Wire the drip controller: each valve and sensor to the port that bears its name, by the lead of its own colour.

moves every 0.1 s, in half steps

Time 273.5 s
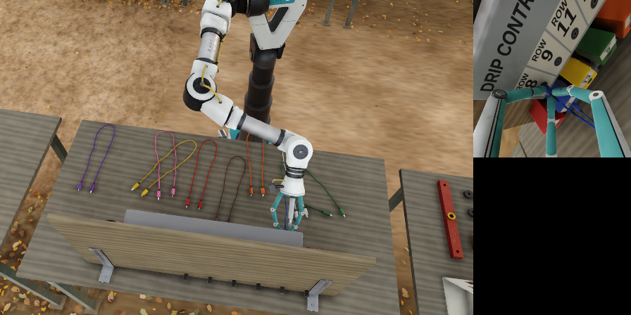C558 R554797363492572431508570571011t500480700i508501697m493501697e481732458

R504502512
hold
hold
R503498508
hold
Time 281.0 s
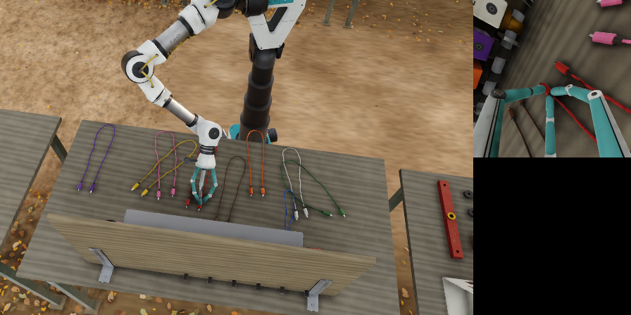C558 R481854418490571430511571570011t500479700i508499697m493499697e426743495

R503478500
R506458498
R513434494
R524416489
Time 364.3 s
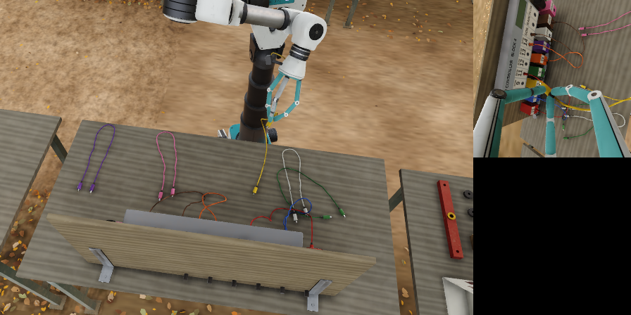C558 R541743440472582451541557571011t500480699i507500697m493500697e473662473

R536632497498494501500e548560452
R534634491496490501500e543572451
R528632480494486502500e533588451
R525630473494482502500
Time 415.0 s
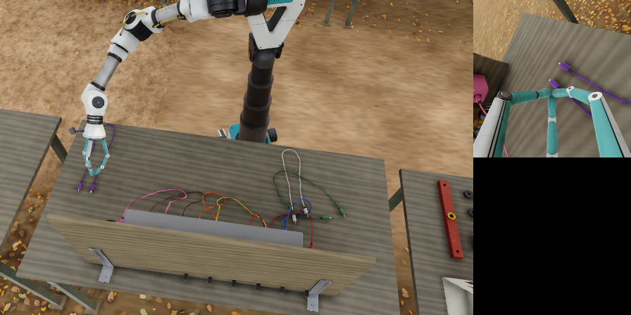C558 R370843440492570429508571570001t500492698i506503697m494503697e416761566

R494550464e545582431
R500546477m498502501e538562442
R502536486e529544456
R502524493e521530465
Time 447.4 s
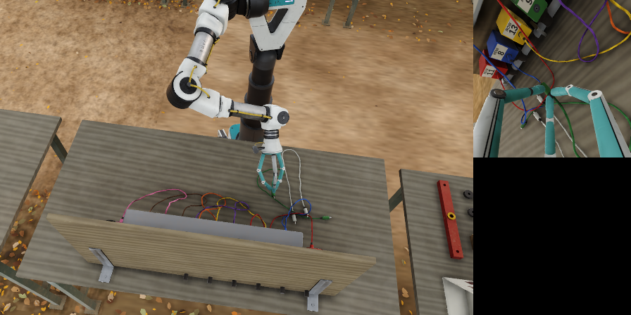C558 R549830422507570429494571570012t500478700i507500696m492499697e469735461

R375490471500522503500e411476530
R383494449501522502500e420478530
R402496422501520502500e440480524
R423500400500518500500e461482515
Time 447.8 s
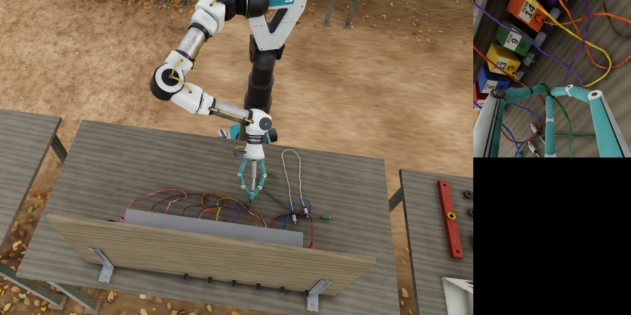C558 R529829412498571429502571571012t500478700i507500696m492499697e455731466

R447502384500516500500e490488503
R464504378500514500500e511494494
R479502387498512501500e520498489
R487502400498508501500e524500489
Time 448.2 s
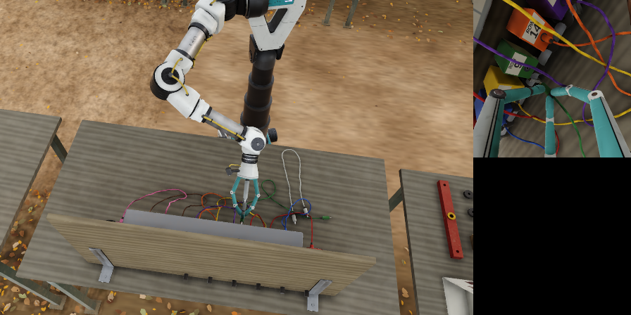C558 R522831392492571430508571570012t500478700i507500696m492499697e456729466

R492500422e523502490
R495500443
R497498467
hold
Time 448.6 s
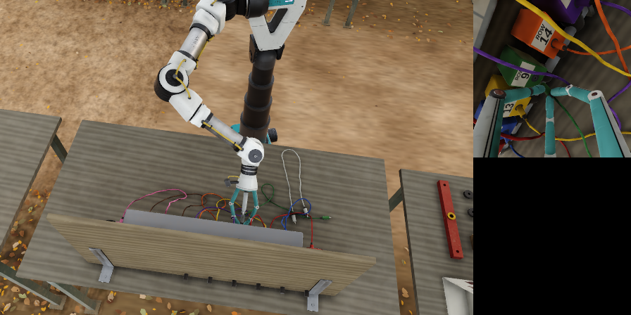C558 R520831382491570430508571570012t500478700i507500696m492499697e459729464

hold
hold
R501500494500498500500
R500500484502496499500
R500500477502494499500
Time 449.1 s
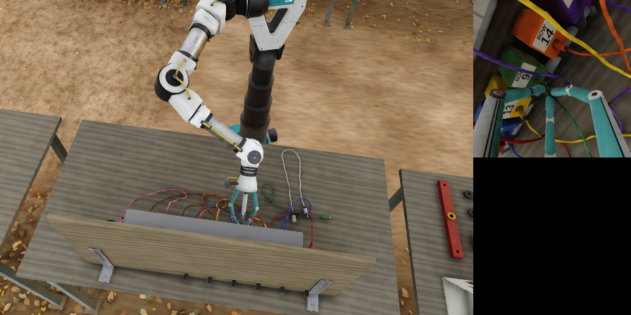C558 R520831381492571430508571570012t500478700i507500696m492499697e459730464

R499498476
R499496480
R499494483
R499492483
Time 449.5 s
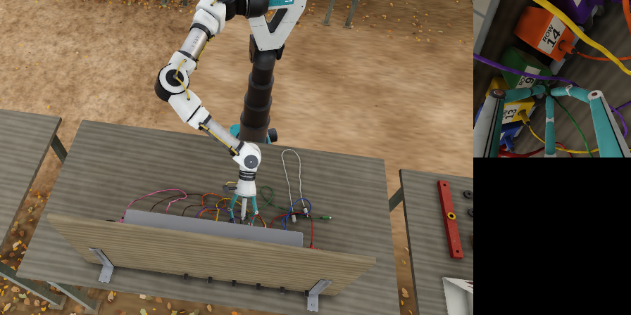C558 R520831377494571430507570571012t500478700i507500696m492499697e459729464

R497490480
R494488477
R493488472
R492488471
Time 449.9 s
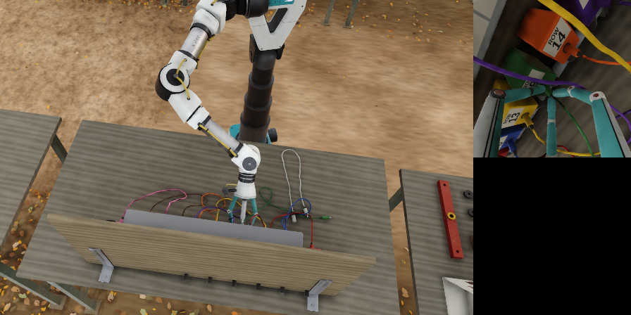C558 R520830375494571430507570571014t500478700i507505697m492504697e460729464

R492486468
R491486469
R491486466i483489492m519490492
R491488469i483488492m519489492
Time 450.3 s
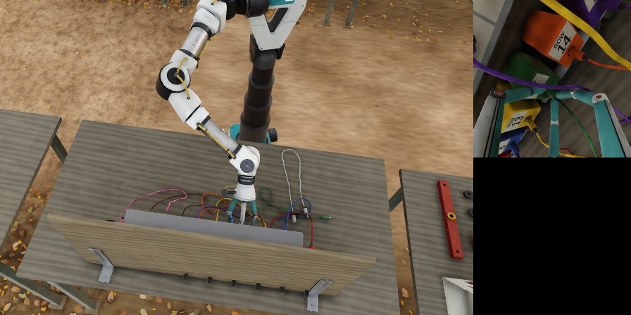C558 R519829372494572431507569572019t500479700i506511697m491511698e460729463

R492490473t500499500
R495496484t500497500e503496498
R498504494t500494500
R500508503t500493501
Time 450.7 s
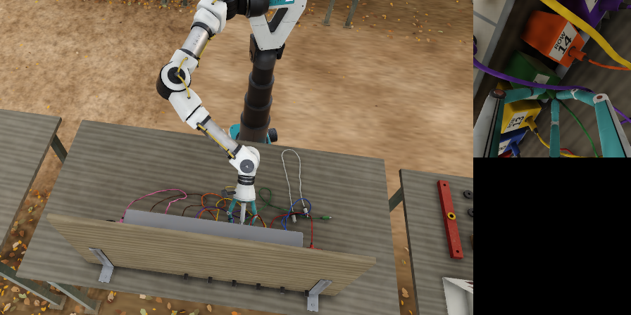C558 R519829372494572431507569572020t500478699i506511696m491511698e460728463

R502508509
R502508516
R502508519t500505500
R504506518i482495493m518496493
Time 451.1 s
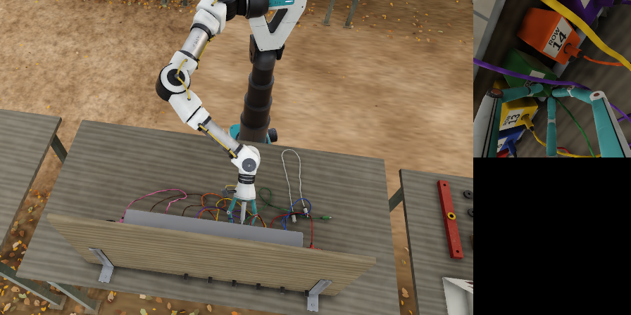C558 R519831374494571430507570571015t500474700i507502696m492502697e460729463

R503502513t500504500i483498494m518499494
Ri483501494m519501494
hold
hold
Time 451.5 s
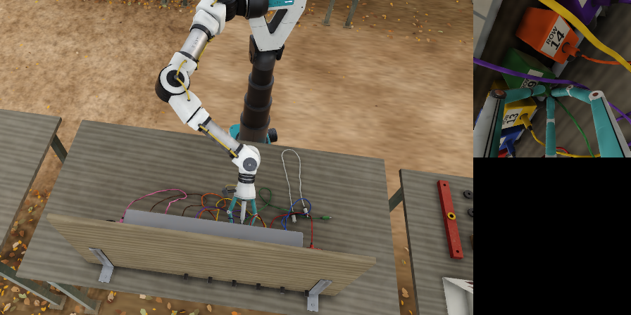C558 R519832375494571430507571570012t500478700i507501696m492501697e460730463

Rt500503499i511510504m490510503
Ri513512505m489511503
R504494515i514512505m488512503
R503488520t500502500i506503502m495503501
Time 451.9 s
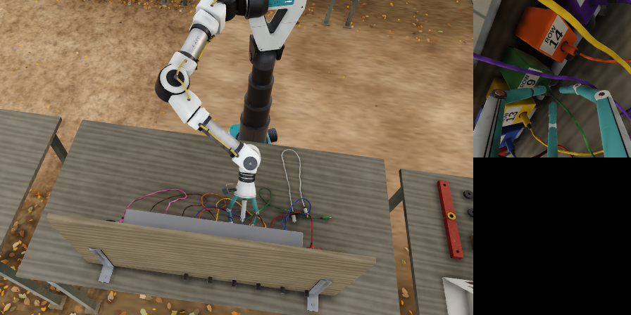C558 R520831376494571430507570571031t500481699i519512701m481513700e460730464

R506478536i500499500m501498500
R509466557i497497499
R515460580500492500500i497498499e467476513
R518458603500482500500m501499500e449470523
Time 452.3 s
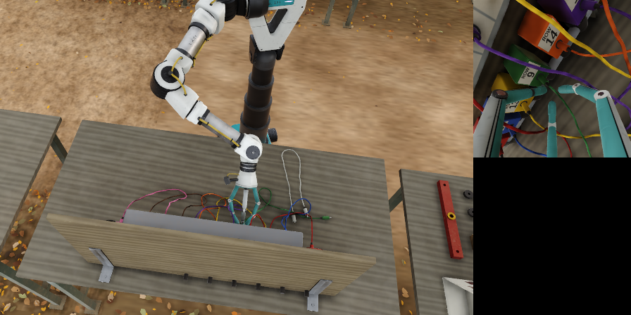C558 R522826386495571430505570571026t500482700i517510700m483510700e456727465

R521466613501468502500e440472530
R521478613501460502500e432478536
R527486601500454500500e439482536
R537494585500452500500e452490530
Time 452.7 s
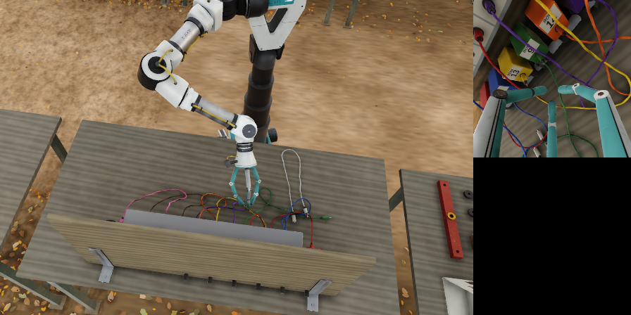C558 R526823404511571430489570570025t500482700i517510700m484509700e446723470

R549496568500452500500e468490520
R559496552500452500500e483490511
R567496536502452499500e494484502
R568496525502452499500e505482496
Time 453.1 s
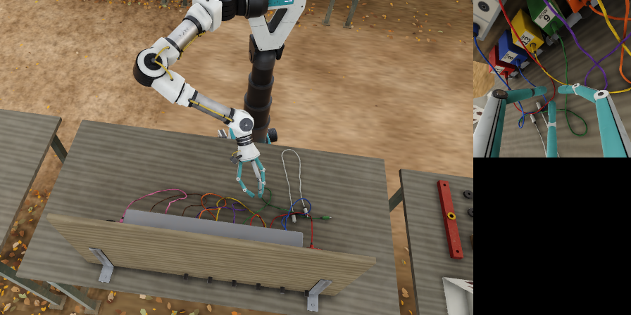C558 R538823413530571437470570564025t500482700i517510700m484509700e443721472

R570496514500452500500e514478489
R570496508500452500500e516482488
R571498503500452500500e522488485
R570496498502452499500e528488483
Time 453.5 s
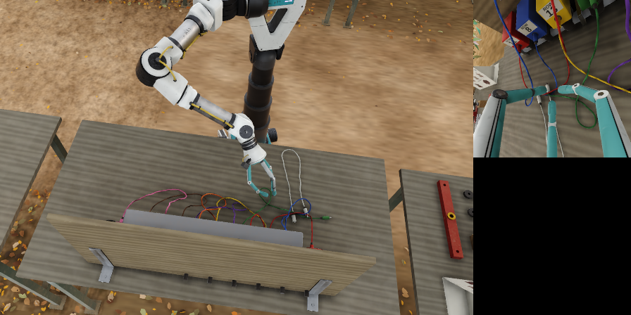C558 R550823414546571448453570554025t500482700i517510700m484509700e446718470

R573496496502452499500e551462467
R573496493502452499500
R575494489499452498500
R572494484499454498500
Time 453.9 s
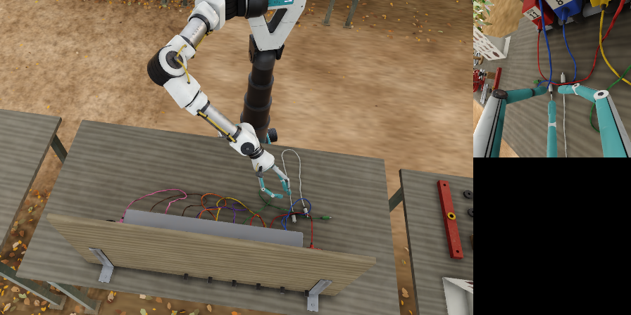C558 R564823414560571463440570539025t500482700i517510700m484509700e458710463

R569492481497456500500e669398458
R572494481497456500500e651434472
R580498485500454500500e630474481
R586506486501452502500e618502485
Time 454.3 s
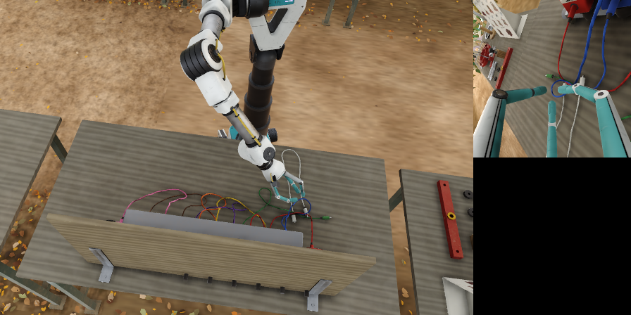C558 R577822411568570479433571521025t500482700i517510700m484509700e484697457

R592510484501452502500e613528487
R599520483500454503500e614552489
R599528483498460501500
R586534486500470500500
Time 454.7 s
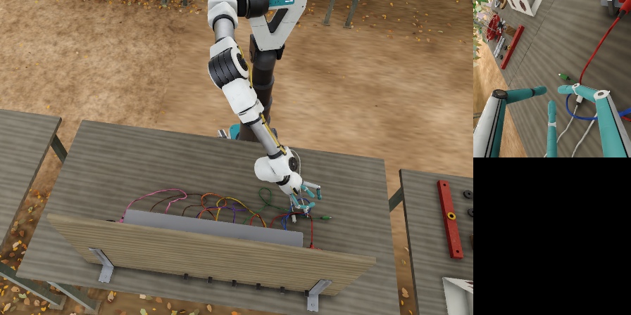C558 R593826409570571498429570503025t500482700i517510700m484509700e504703455

R564534490500482500500
R536524497
R516510500
hold
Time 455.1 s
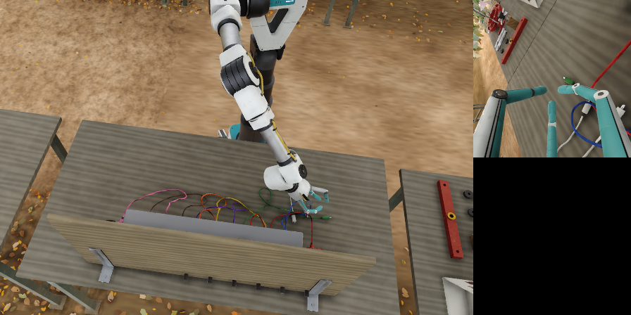C558 R599830408570571502429570499025t500482700i517510700m484509700e512711455

R501496502499500498500
hold
hold
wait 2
R505518493498498501500t500505500i496497500m504498500
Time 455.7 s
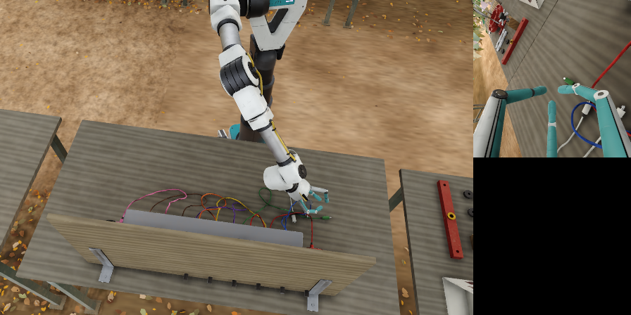C558 R599830408571571502429571499025t500482700i517510700m484509700e512711455

R511540481498496501500i495497500m505497500
R516564475498492501500i495497500
R518572471500492500500t500510496i487493495m513493495
R517574476497494500500t500501500i499499500m501499500
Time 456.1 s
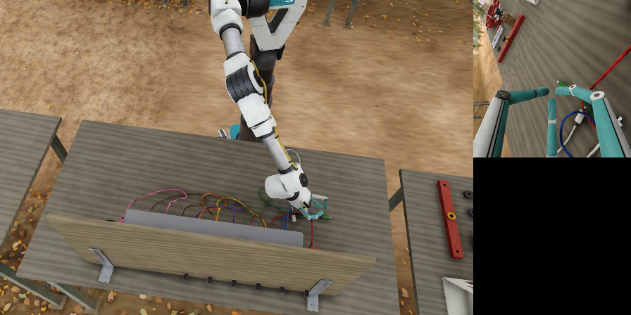C558 R601839404570571505429570496010t500489699i510506699m490506699e518723457

R516568485497496500500
R515558496
R514548502
R510536503
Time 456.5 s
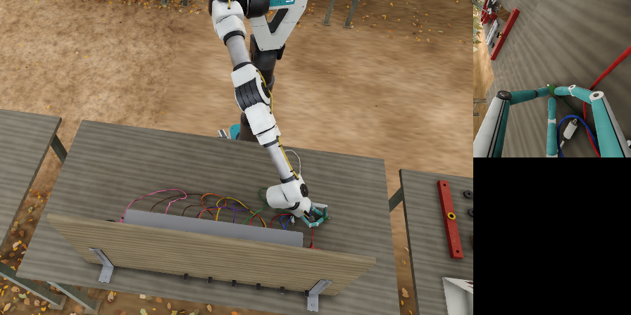C558 R603850402570571506429570494012t500488699i511506700m489506700e525739462

R507526505
R504514505i500501500m500501500
hold
R501502504500500500500i498502500
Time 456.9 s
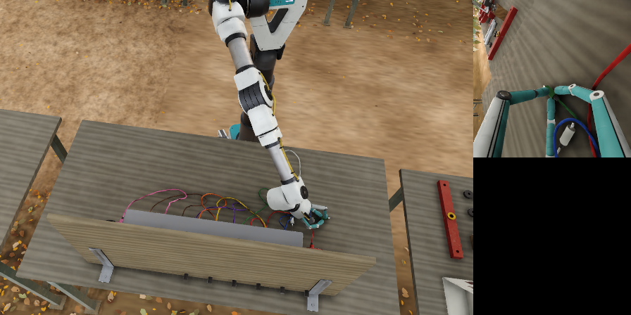C558 R604853402570571505429571494013t500488700i512505699m488505699e528745464

Rm502503500
Ri498503500
hold
R501500504t500493500i503507500m497507500
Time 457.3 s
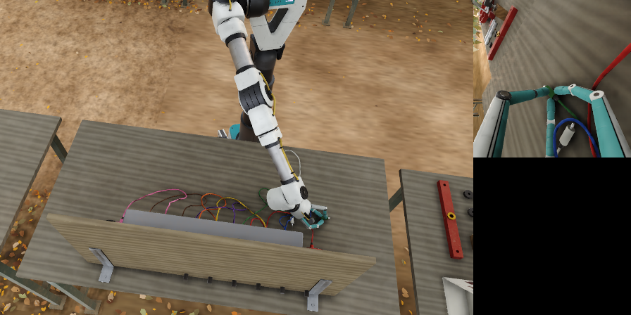C558 R604853401570571505430571494013t500487700i512505699m488505699e528745464

R501496504t500492500i505508500m496508500
R497494505i505508500m496509500
R488492504t500499500i506508501m496508501
R485498504m496507501
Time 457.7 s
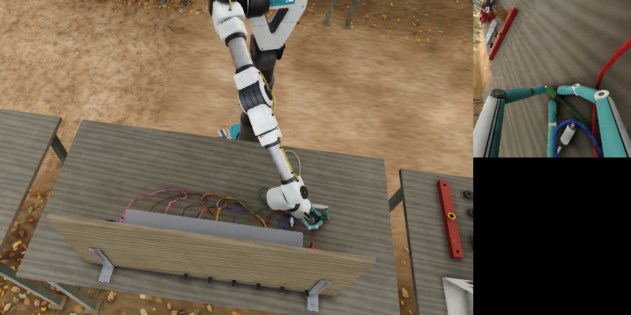C558 R604853402570571505430571494025t500480700i516510699m485510698e528744464

R490506503m496506502
R497510505t500501500m497505502
R499510506i503505502
hold
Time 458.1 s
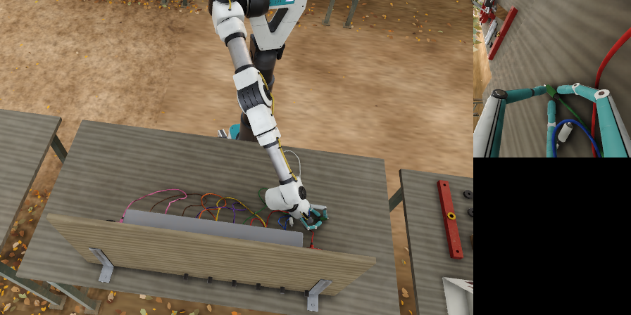C558 R603853401571571505430571494023t500481700i516508698m484508698e527744464

Rm497507503
Ri503507503
Rm497508503
Rt500499500i487494499m513494499
Ri477489491m523489492
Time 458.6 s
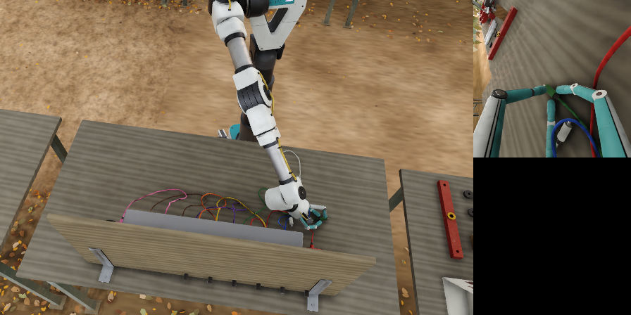C558 R603854401570571505429571494016t500481700i511505699m488505699e527745464

Rm521491492
Ri486497494m513498495
R501496504500500500500i486500495m514501496
hold
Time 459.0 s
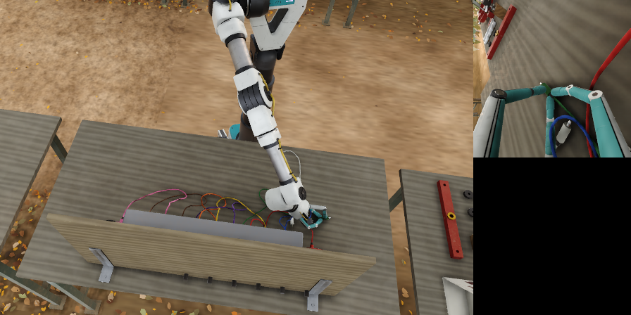C558 R603855402570571506429571494011t500480700i507501696m492501697e528746464

hold
hold
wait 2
R501478504
R502456506
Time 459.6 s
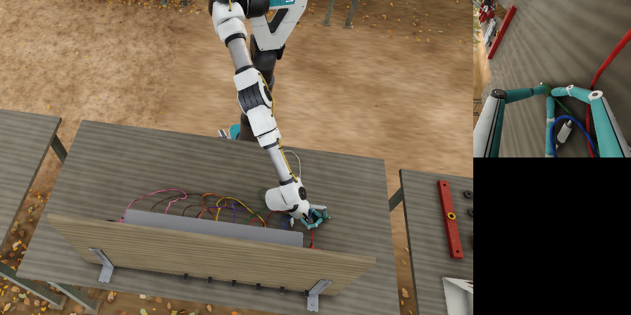C558 R603853402570571506429571494011t500480700i507501696m492502697e527745464

R503428508
R504408512
R500388516500504500500
R496374521500510500500
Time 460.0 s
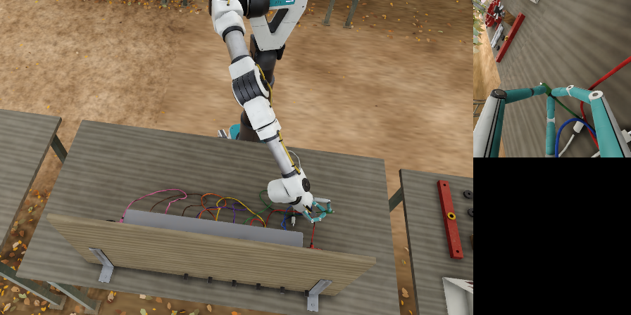C558 R603838403571571504429571495011t500480700i507502696m492502698e522726458

R488372527500522497500
R480378533501534494500
R473394537501542494500
R466408534501546494500
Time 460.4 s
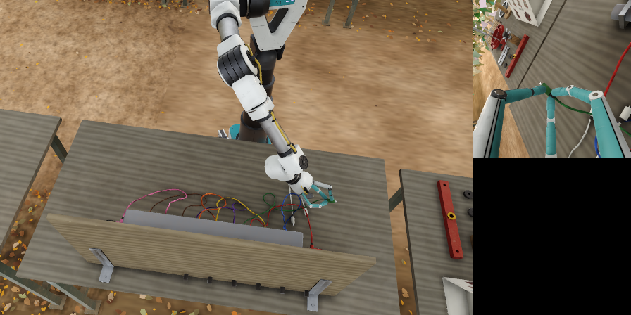C558 R600818406572569490432573509011t500480700i507502696m492502698e510701456

R458422531499546493500
R452434523499546493500
R446444515499546493500
R445452508498546494500
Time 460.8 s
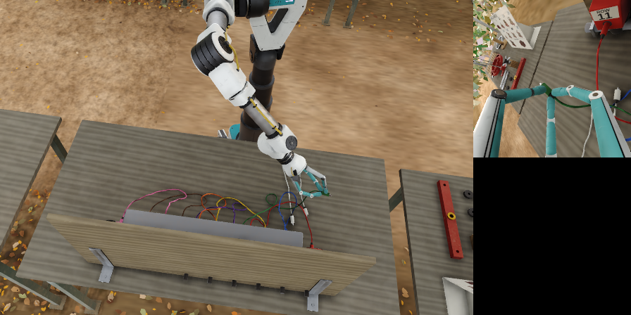C558 R591807408569566469440575526011t500480700i507502696m492502698e492691457

R444460503498546494500
R443466502499546496500e366572514
R440472499498546497500e377584518
R438474496500548500500e401576520
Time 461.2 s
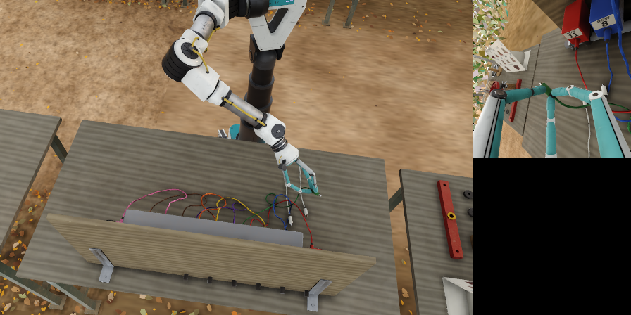C558 R581802407560564451451577541011t500480700i507502696m492502698e470700460

R439476490498548501500e438550516
R442476488501548502500
R443478486502548503500
R442480485502548503500
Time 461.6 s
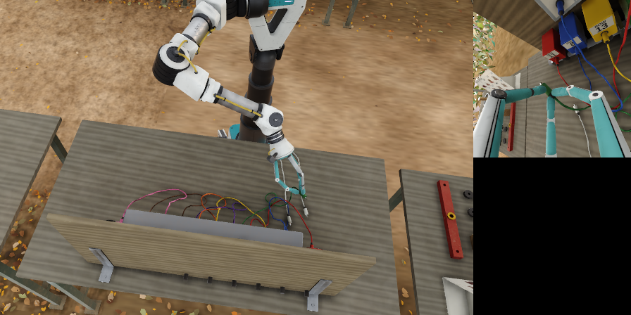C558 R569798403543565437463576554011t500480700i507502696m492502698e462707462

R442480485505548503500
R441482480505548503500e500496500
R440482476507548505500e506492498
R439482472505548503500e510488497
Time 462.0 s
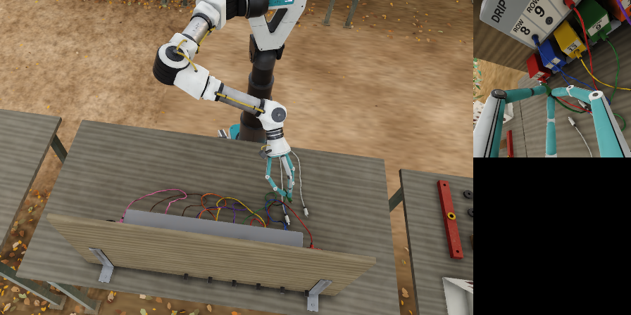C558 R557796399523568430479573565011t500480700i507502696m492502698e461706462

R439484464507548502500
R440486453504546502500
R449494433504546502500
R460504417504546502500
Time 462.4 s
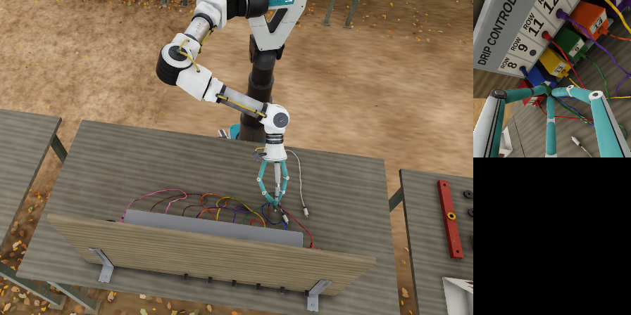C558 R546794390503570429497571570011t500480700i507502696m492502698e464706461

R474508409501540502500e548518483
R482510412500530500500e544516485
R490510429e533514490
R491506446
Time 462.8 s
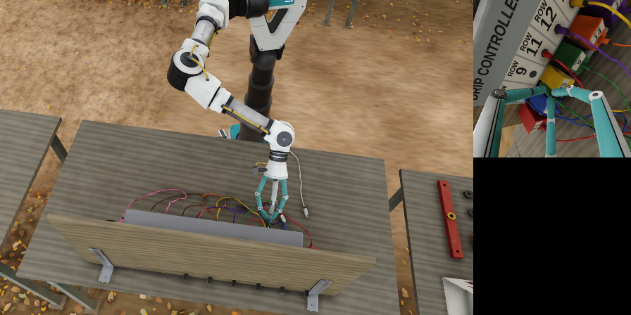C558 R542797375492571430508570570011t500480700i507502696m492502698e472708458

R495502468498502501500
hold
hold
hold
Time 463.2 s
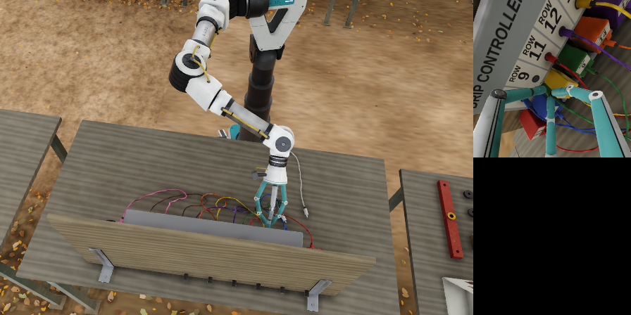C558 R541797372491571430508571570011t500480700i507502696m492502698e473709458

hold
hold
hold
R502498496500498500500
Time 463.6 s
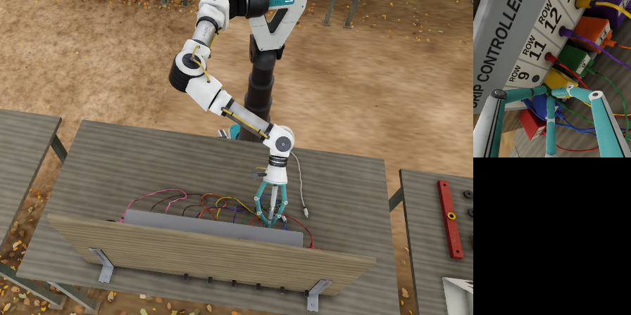C558 R541797372491571430508571570011t500480700i507502696m492502698e473709458

R503498490502498499500
R500498484503496500500
R499498483
R499498483502498499500
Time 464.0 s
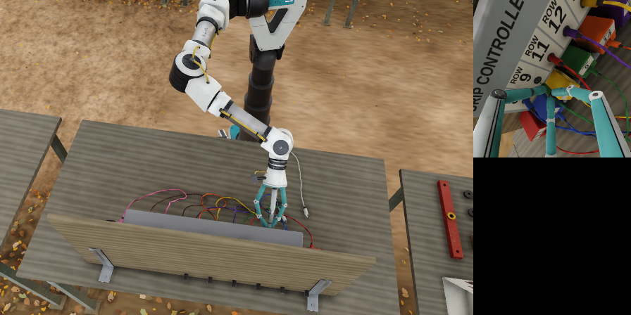C558 R541798369492572431507570571011t500480700i507502696m492502698e474709458

R500496484
R499496486
R499494486
R499492483
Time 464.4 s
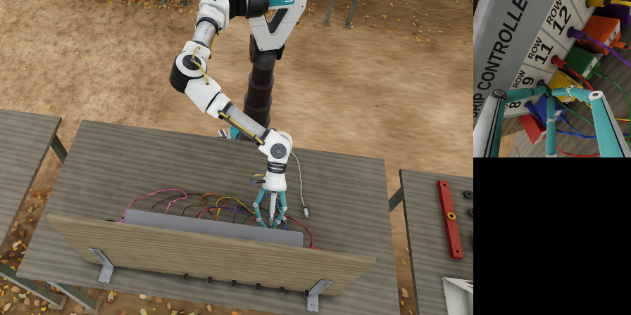C558 R540797366493572431508569572011t500480700i507502696m492503698e474710458

R498490481
R496490475
R492490471
R491490469498500501500
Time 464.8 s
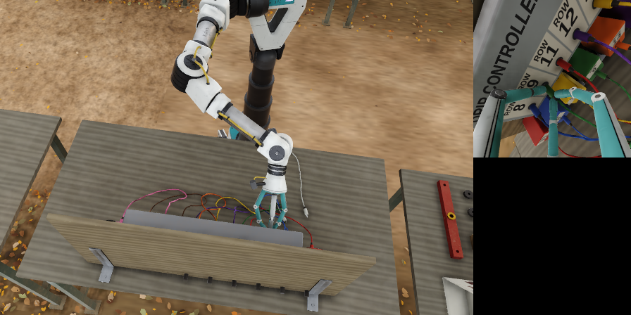C558 R540796364493572431507569572016t500480700i506509697m491509698e475710457

R490490467
R489490463i488489495m515490494
R487490462i487488495m516489494
R487492464
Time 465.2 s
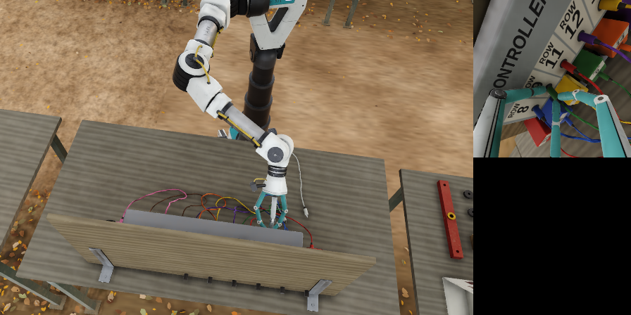C558 R540795362494573432507568573025t500480700i505516697m490516699e475711457

R486494470m516486494
R489502480
R493506491
R494510499
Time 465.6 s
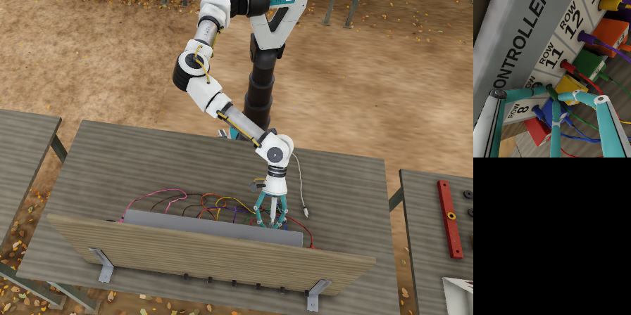C558 R540795363494573432507568573023t500480700i505515697m490514699e475711457

R496510508
R498510514e502496499
R500508516
R502504512i487493495m516494494
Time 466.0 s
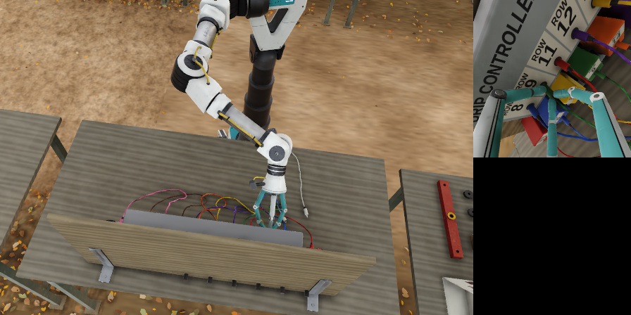C558 R540797365493572431507569572013t500480700i506505696m490505698e474710457

Ri487497496m516497495
Rm515499496
hold
Ri486498495
hold
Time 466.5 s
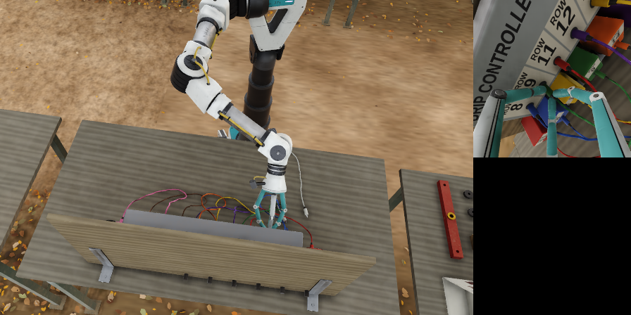C558 R540797365493572431507570571013t500480700i506505697m491505699e475710457

R499494496
R495488481e506494498
R491482466e508498497
R489480457e510496497
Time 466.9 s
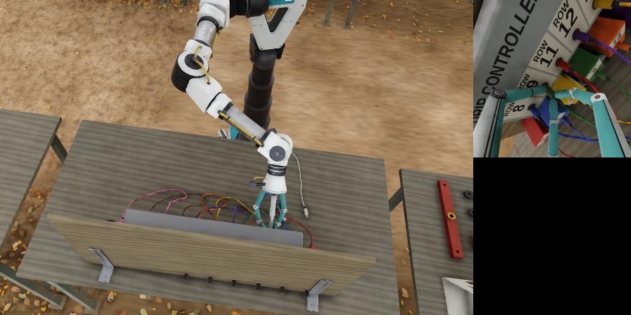C558 R540796364493572431507569572018t500480700i506511697m490511699e475709457

R489486457i487490495m515491495e507502499
R489490463i487488495m515489495e506504498
Re502508499
hold
